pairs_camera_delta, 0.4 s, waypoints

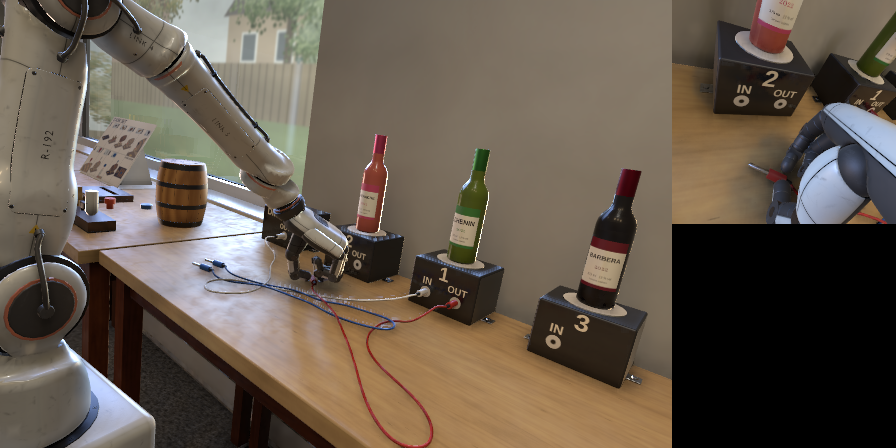R -50 132 974, -17 90 40, 97 8 24, 3, tips 25 49 155, 26 85 157, 9 62 105, -14 57 94, -31 56 85. Base. Camera 348, 13 -97 -21

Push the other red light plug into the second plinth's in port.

position x=-1 y=+10 z=+2 rotation rx=+0.0 ry=+0.2 rz=+0.0 grip=-1 thumb thumb_x=+0 thumb_y=+0 thumb_z=+0 index index_x=+0 index_y=+0 index_z=+0 middle middle_x=+0 middle_y=+0 middle_z=+0 ring ring_x=+0 ring_y=+0 ring_z=-1 little little_x=+0 little_y=+0 little_z=+0 | base forward=+0 left=+1 turn_left=+0.0
